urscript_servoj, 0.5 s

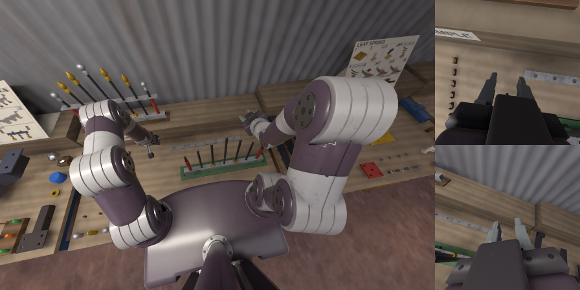R joints 16 -19 46 135 -24 -42 -20, 413 -224 382, 85 4 -52, 29 -86 41, 32. L joints 11 40 40 83 1 -6 -16, 515 278 129, 38 8 -92, -5 -99 -10, 45. Torso joints 766. Base. Camera 7 -13 903, 47 -9 -87, -19 -98 0
servoj([0.2745, -0.3278, 0.7951, 2.3634, -0.4195, -0.7377, -0.3531]) # right
rq_move(168) # right
servoj([0.1933, 0.6928, 0.7039, 1.4518, 0.0228, -0.1116, -0.2863]) # left
rq_move(132) # left
set_torso([0.766])
set_base([0.000, 0.000, 0.0000])

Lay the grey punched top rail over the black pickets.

servoj([0.1203, 0.0399, 0.7780, 2.0161, -0.0122, -0.3285, -1.0515]) # right
rq_move(136) # right
servoj([0.1144, 0.8292, 0.5582, 1.3675, -0.0222, 0.1566, -0.8171]) # left
rq_move(117) # left
set_torso([0.761])
set_base([0.000, 0.000, -0.0002])
